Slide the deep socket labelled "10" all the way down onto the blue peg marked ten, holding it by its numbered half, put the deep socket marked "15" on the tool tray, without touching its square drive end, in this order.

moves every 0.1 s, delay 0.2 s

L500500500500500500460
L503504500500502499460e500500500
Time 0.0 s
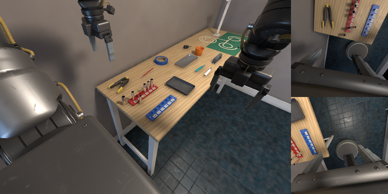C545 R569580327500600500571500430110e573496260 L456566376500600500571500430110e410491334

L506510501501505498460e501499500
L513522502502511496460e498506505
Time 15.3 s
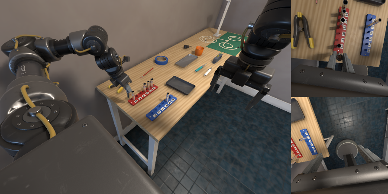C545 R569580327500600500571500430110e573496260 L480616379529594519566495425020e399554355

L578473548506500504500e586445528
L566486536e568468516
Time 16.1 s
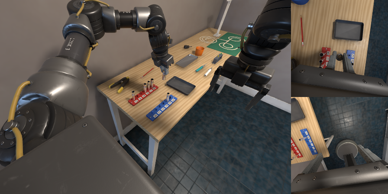C545 R569580327500600500571500430110e573496260 L533606405526594521564500423020e458532372

L553506521e563508491
L543515518500501499500
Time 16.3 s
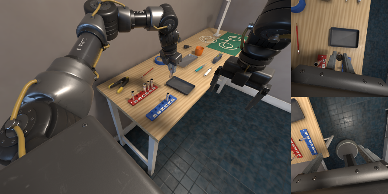C545 R569580327500600500571500430110e572496260 L541606409526594522563501422020e463532372

L532525513
L519533508
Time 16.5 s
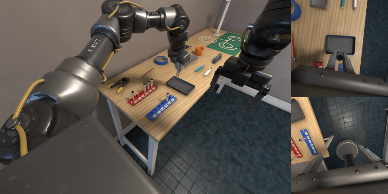C545 R569580327500600500571500430110e572496260 L553608414526594521562500422020e482535369

L509536504
L502532501
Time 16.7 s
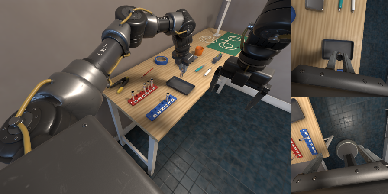C545 R569580327500600500571500430110e572496260 L558614416527594521562500422020e488539367

L500524500
L500513498
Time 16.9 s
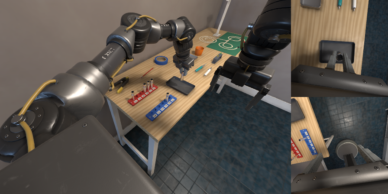C545 R569580327500600500571500430110e572496260 L558619416526594521562500422020e489542367

hold
hold
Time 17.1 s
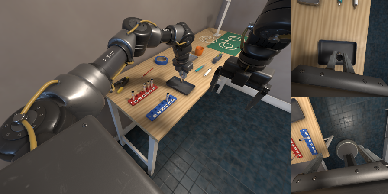C545 R569580327500600500571500430110e572496260 L559624416527594521562500422020e490545368

hold
L499501500
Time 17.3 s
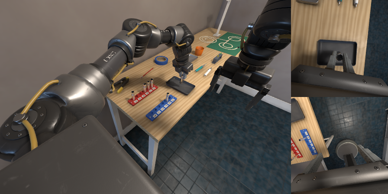C545 R569580327500600500571500430110e572496260 L559624416527594521562500422020e490546368

L500506500
L500512500
L500515500
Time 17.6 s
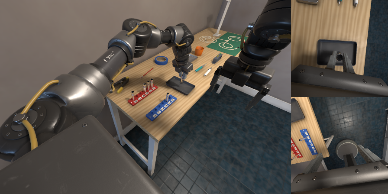C545 R569580327500600500571500430110e572496260 L559624416527594521562500422020e490546368

L500515500
L500512499
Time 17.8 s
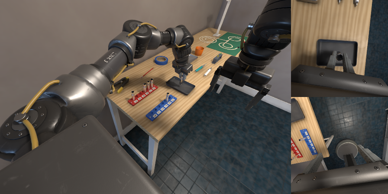C545 R569580327500600500571500430110e572496260 L559627416527594521562500422020e490547368

L500508499
hold
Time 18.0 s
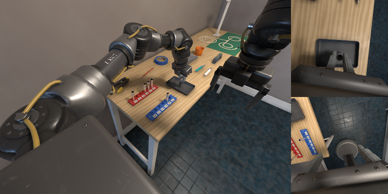C545 R569580327500600500571500430110e572496260 L559630416527594521562500422020e490549368

hold
L500500500
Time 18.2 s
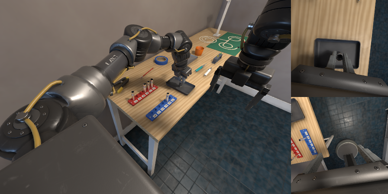C545 R569580327500600500571500430110e572496260 L559632416527594521562500422020e491551368

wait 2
L500500500500500500519
hold
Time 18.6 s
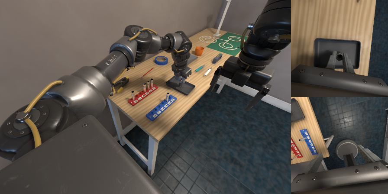C545 R569580327500600500571500430110e572496260 L559632416527594521562500422020e491551368

hold
hold
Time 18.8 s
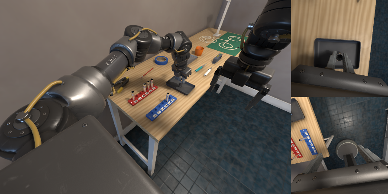C545 R569580327500600500571500430110e572496260 L559632416527594521562500422028e491551368

L500500499
hold
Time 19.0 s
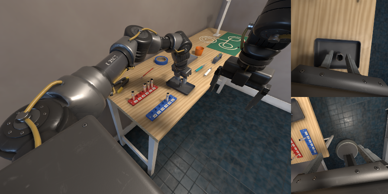C545 R569580327500600500571500430110e572496260 L559632416527594521562500422039e491551368

L499497499
L497491498
L494480495e486483504
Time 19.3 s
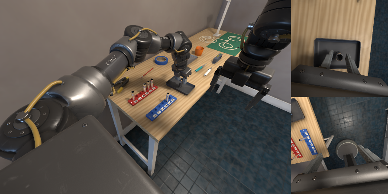C545 R569580327500600500571500430110e572496260 L559632416527594521562500422039e491551368

L489468491e479474505
L486459486
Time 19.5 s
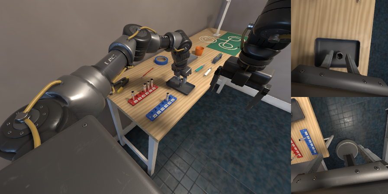C545 R569580327500600500571500430110e572496260 L558630416527594521562500422039e490550368

L485455480
L486456477
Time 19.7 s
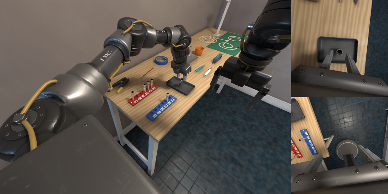C545 R569580327500600500571500430110e572496260 L556623414527594522562500422039e486545369

L486458477
L488465480
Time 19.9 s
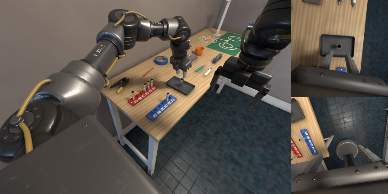C545 R569580327500600500571500430110e573496260 L553614410527594522562500422039e480540370

L491475485
L495486491
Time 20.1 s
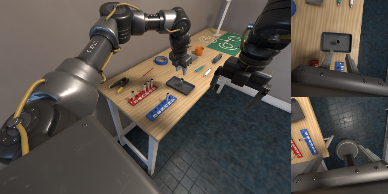C545 R569580327500600500571500430110e572496260 L550606405527594522562500422039e475535371

hold
hold
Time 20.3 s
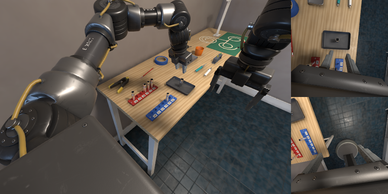C545 R569580327500600500571500430110e573496260 L548601403527594522562500422039e472531371

hold
hold
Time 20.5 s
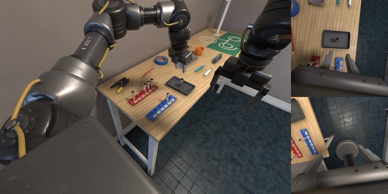C545 R569580327500600500571500430110e573496260 L548601402527594521562500422039e471531370

hold
hold
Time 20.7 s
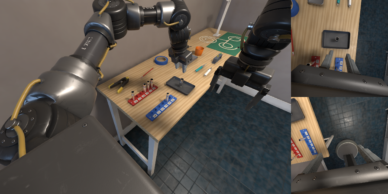C545 R569580327500600500571500430110e572496260 L548601402527594521562500422039e472531370

hold
hold
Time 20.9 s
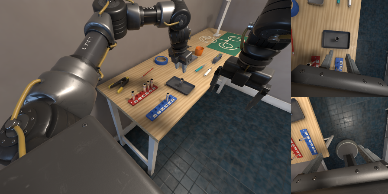C545 R569580327500600500571500430110e573496260 L548601402527594521562500422039e472531370

hold
hold
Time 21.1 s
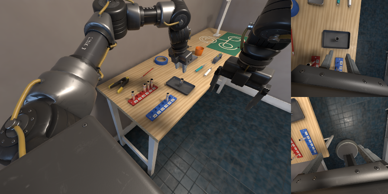C545 R569580327500600500571500430110e572496260 L548601402527594521562500422039e472531370

hold
hold
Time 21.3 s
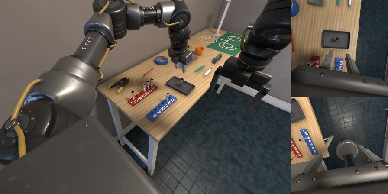C545 R569580327500600500571500430110e572496260 L548601402527594521562500422039e472531370

done
